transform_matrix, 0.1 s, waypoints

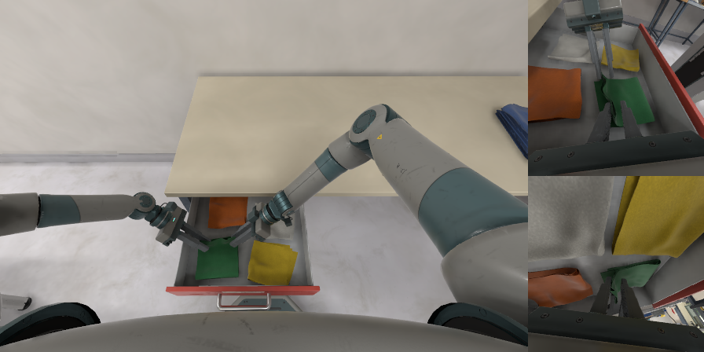R 396 110 709, -25 70 -67, -94 0 34, 22. L 378 214 713, -25 -68 -69, -94 0 35, 22. Base. Head 0 55. Camera 128 2 1510, 57 0 -82, 0 -100 0
right matrix: -0.236 -0.940 -0.247 0.396 -0.719 -0.003 0.695 0.110 -0.654 0.341 -0.675 0.709; gripper: 0.022
left matrix: 0.235 -0.938 -0.254 0.378 -0.731 0.001 -0.682 0.214 0.640 0.346 -0.686 0.713; gripper: 0.022
base: 0.000 0.000 0.000
head: 0.001 0.959

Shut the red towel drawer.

right matrix: -0.235 -0.941 -0.245 0.400 -0.720 -0.001 0.694 0.108 -0.653 0.340 -0.677 0.710
left matrix: 0.237 -0.937 -0.257 0.383 -0.731 0.002 -0.682 0.214 0.639 0.350 -0.685 0.714
head: -0.006 0.956
